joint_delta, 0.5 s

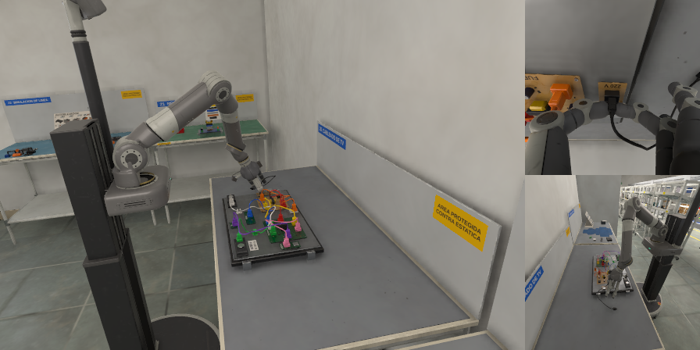R joints -8 54 35 108 -107 43 14, 585 314 61, 42 3 -91, 2 100 4, 6, tips 0 -16 157, 30 95 176, 0 13 158, -30 94 176. Torso joints 882. Base. Camera 302 -1188 739, 18 92 -36, 98 -21 -6

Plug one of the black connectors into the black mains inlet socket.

R502496502504500498502494t500519487i500502499m500470480r500503499 B500500500
